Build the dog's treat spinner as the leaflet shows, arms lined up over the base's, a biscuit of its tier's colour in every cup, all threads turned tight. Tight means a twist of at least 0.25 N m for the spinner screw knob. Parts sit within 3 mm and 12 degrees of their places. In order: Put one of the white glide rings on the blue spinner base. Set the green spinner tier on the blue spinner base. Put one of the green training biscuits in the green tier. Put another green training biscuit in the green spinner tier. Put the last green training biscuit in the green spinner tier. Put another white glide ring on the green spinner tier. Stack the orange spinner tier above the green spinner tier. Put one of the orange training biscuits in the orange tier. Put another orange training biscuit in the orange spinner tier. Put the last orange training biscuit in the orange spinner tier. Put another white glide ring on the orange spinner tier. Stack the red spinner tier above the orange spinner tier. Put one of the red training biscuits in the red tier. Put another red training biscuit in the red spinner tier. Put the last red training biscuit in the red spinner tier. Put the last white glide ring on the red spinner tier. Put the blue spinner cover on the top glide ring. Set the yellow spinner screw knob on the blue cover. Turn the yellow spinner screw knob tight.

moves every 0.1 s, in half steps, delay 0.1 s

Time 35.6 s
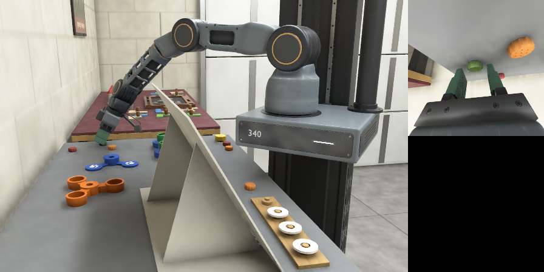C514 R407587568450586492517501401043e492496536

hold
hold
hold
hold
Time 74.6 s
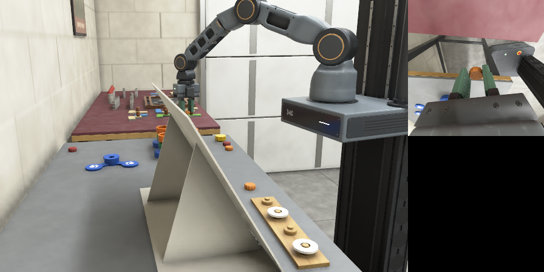C514 R482572623500600500591500541027e541475583

R473488407500488500500
R467486389500488500500
R466486380500486500500
R467484377499484498500
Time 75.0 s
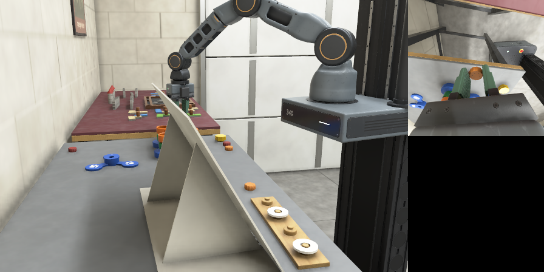C514 R476570603500600500587500549027e539470575

R468484379499484498500
R466486380500486500500
R466486380500486500500
R467488385500486500500
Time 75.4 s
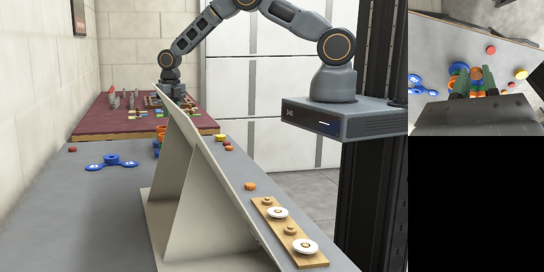C514 R469566578500600501582500558027e536466562

R475500408498488501500
R484512438497492499500
R491512470
hold
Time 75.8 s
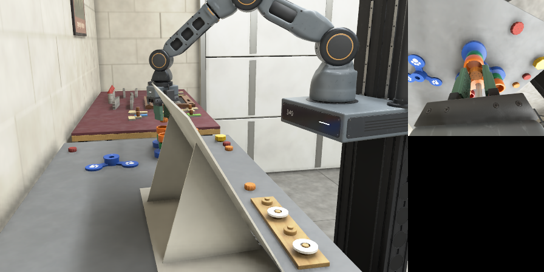C514 R465567560501600500577500564027e533467552

hold
hold
hold
hold
hold
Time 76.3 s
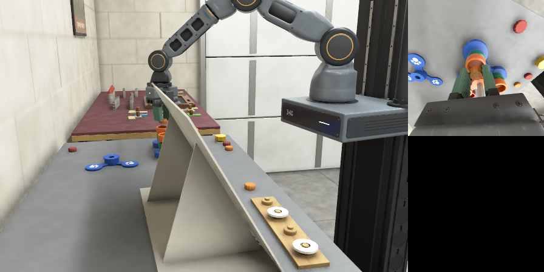C514 R465567560500600500577500564027e533467552

R500512500
R497524499
R497530499
R500522500
R503512501
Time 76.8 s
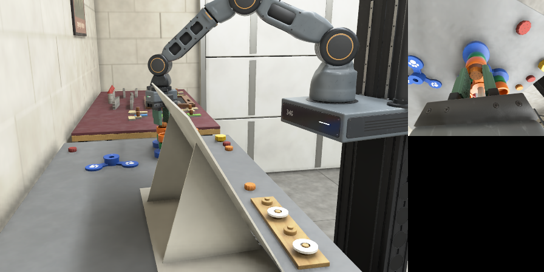C514 R464572560501600500577500564027e532470552

R500504500501500502503
hold
R500500500
hold
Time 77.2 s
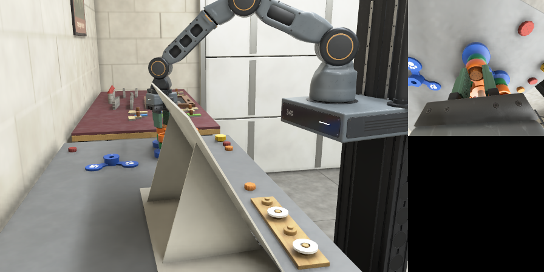C514 R464573560500600500577500564027e532470552

hold
hold
hold
hold
R502472499
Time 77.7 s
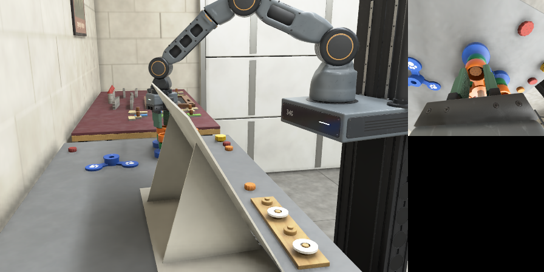C514 R465573560500600500577500564030e532470552

R505440494
R515414475500498500500
R530410452499498498513
R547432427500498500500
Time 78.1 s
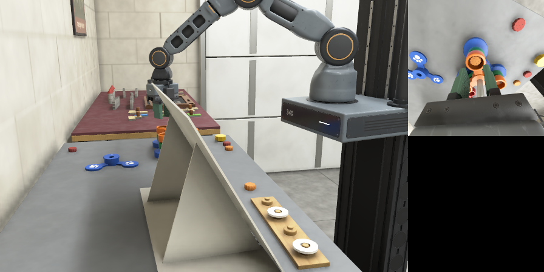C514 R466562558500600500577500564030e536463550

R562462407500498500500
R568492395499496498500
R568512395499496498500
R568526398499496498500
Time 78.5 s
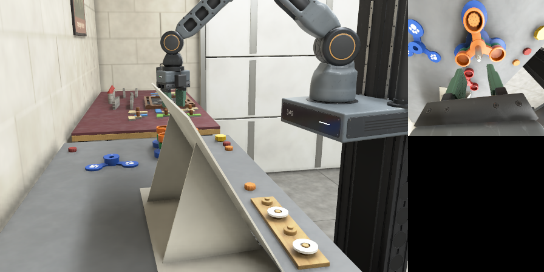C514 R479553538500600500575500566043e547449540

R570532396500496500500
R568534398500496500500
R567536396
R567536396499496498500
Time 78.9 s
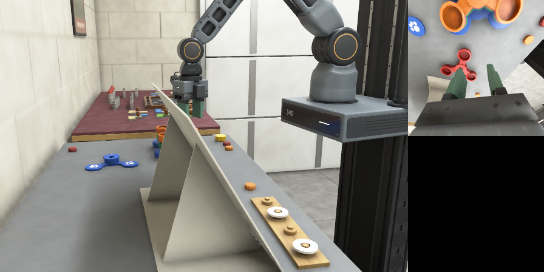C514 R492559519500600500574500568043e550447532

R567534396
R565534397497496499500
R566534399
R568536398500496500500
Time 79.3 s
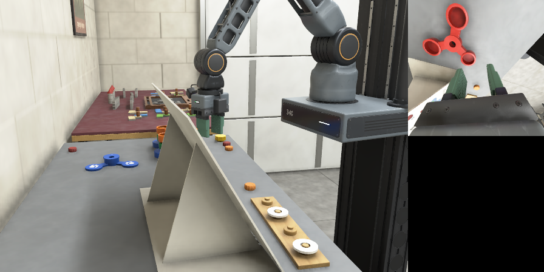C514 R508567495500600500572500570043e554448517

R568534398500496500500
R565534397
R563536404497498499500
R547538424
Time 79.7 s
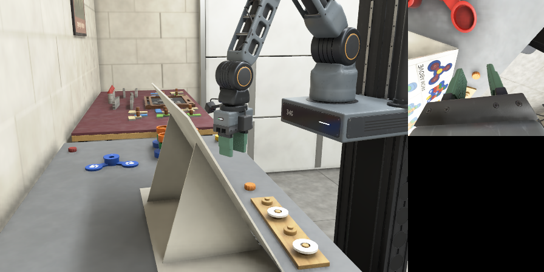C514 R520573477500600501570500571043e557452507

R531534450499498498500
R513522477
R504508492
hold
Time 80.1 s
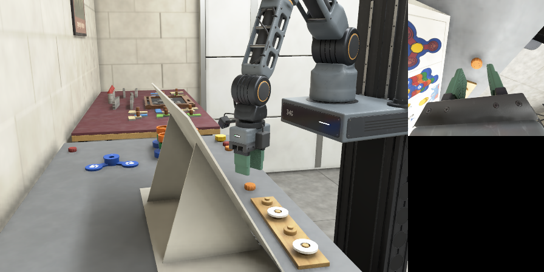C514 R528580466500600500570499572043e559457498

hold
hold
R501520502
R504540502499500503500
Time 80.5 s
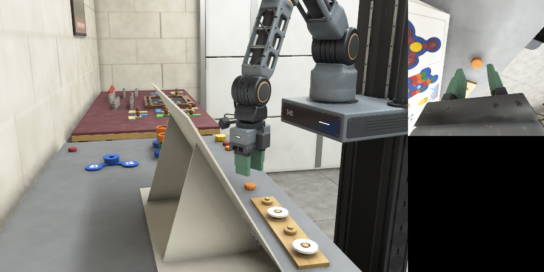C514 R528581466500600500570500572043e558458498

R503546501
R502538499
R500522500
hold
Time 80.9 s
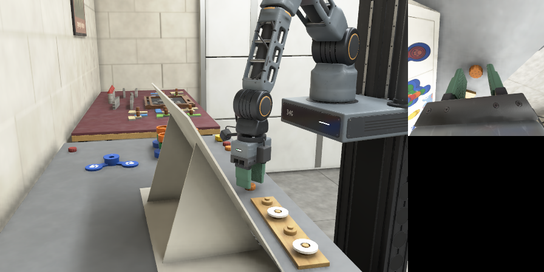C514 R529589466499600500570500572043e556463495

hold
R500500500500500500482
R500500500
hold
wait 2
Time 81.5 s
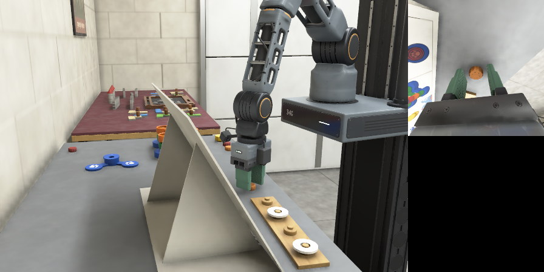C514 R529589466499600500570501572040e556463495

hold
hold
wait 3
R495478511500498500500
R488458525
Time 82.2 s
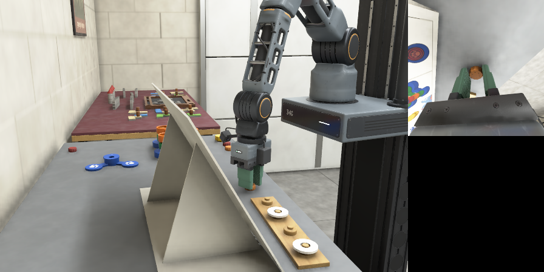C514 R529589466499600500570501572027e556463495

R474452557502494499500
R462464586501490497500
R453472605501488497500
R451476609500490500500
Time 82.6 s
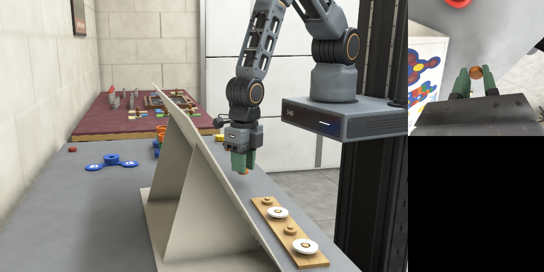C514 R524580476500600500566500575027e555456504

R450476612501490502500
R450478612501488502500
R451478609502488499500
R451478609502488499500
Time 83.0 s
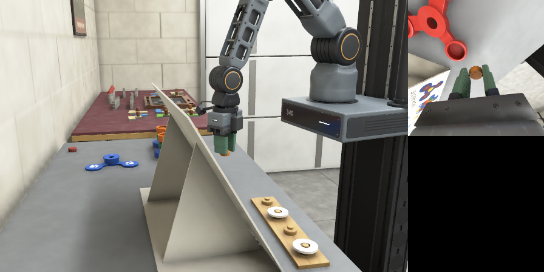C514 R513575499500600499560500580027e551451518

R449476610500488500500
R449478610501488502500
R448476611503490501500
R449478610502490499500
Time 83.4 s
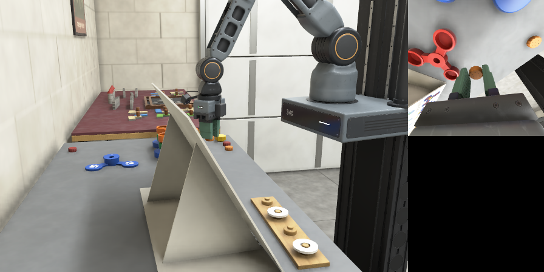C514 R502570524500600499552500585027e548449535

R451480606500488500500
R454484602501488502500
R463494581503492501500
R474506557502494499500
